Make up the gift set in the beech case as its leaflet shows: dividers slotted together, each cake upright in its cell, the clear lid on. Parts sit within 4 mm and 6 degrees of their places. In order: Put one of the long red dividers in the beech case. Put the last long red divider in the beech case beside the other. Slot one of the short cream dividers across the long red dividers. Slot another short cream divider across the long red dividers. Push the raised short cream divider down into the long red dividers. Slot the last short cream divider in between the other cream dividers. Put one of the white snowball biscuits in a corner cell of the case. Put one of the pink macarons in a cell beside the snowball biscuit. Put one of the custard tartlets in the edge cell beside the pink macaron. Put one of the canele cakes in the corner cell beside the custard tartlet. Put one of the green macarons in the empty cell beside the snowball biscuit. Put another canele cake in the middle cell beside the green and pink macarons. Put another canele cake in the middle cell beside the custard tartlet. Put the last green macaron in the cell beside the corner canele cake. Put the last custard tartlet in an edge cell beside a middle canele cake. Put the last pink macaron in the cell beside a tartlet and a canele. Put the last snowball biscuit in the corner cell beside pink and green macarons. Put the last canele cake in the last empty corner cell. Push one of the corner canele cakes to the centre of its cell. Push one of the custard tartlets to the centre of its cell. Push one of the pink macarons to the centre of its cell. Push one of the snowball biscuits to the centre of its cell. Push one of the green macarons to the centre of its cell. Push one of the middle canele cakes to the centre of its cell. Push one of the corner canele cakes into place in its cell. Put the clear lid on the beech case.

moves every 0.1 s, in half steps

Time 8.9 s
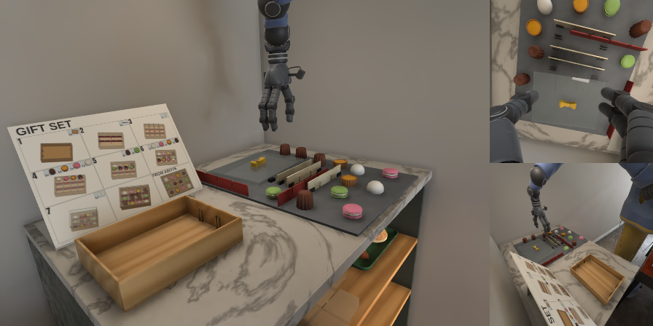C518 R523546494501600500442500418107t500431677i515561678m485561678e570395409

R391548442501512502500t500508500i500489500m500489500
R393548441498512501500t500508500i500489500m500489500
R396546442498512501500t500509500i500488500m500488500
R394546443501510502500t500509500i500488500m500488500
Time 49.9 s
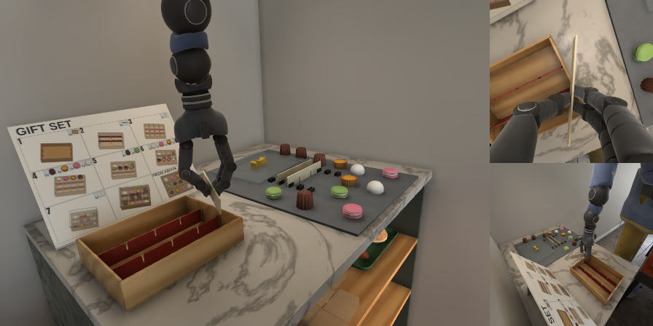C518 R475564405506600502594494533000t500490676i515509678m485509677e515376388

R413496433500462500500e488540535
R413496433500464500500e469538524
R413498432500466500500
R414500431500468500500
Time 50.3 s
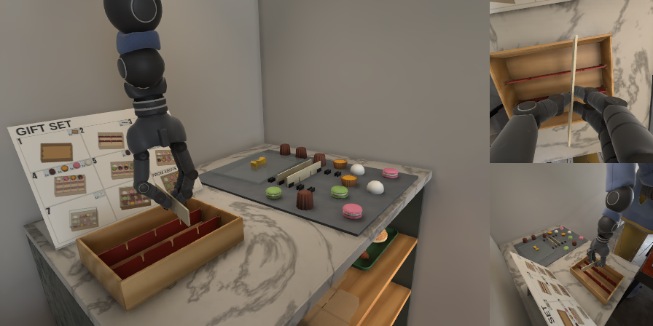C518 R456564392506600503582493557000t500490676i515509678m485509677e508382391

R416506430500472500500
R425510439500478500500e425528484
R445512456501484502500
R466512472499490503500
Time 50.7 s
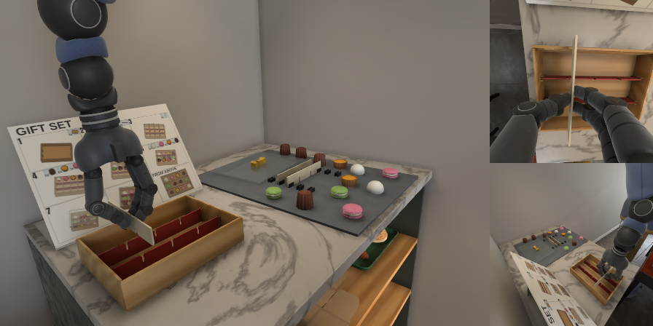C518 R440566380506600505571492570000t500490676i515509678m485509677e493386387

R487506487
hold
hold
hold
